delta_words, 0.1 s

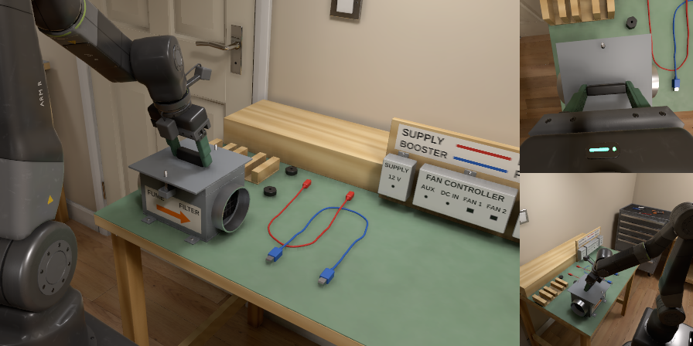R -122 442 909, 19 94 28, 83 0 -56, 70. Base. Camera 588, 2 47 88, 100 -4 0

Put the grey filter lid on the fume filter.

R down 1 open 10 B500500500
